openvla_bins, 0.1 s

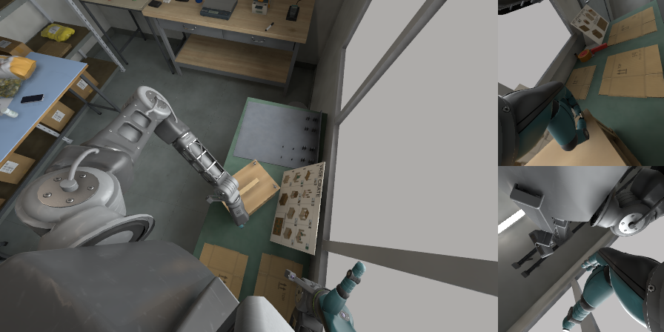R 181 207 249, 33 -83 -45, -31 35 -88, 96, tips 15 -12 123, 21 106 124, 4 106 125, -13 107 122. L -48 238 774, 0 33 95, -47 -83 29, 3, tips 18 -34 107, 18 -60 109, 7 -44 74, -10 -40 66. Base. Head 45 69. Camera 1013, 0 -36 -93

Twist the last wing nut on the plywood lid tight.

128 128 128 128 128 128 255 128 128 128 128 128 128 128 128 128 128 128 128 128 127 128 128 140 159 6 128 128 128 128 128 128 128 128 128 128 128 128 128 128 128 128 128
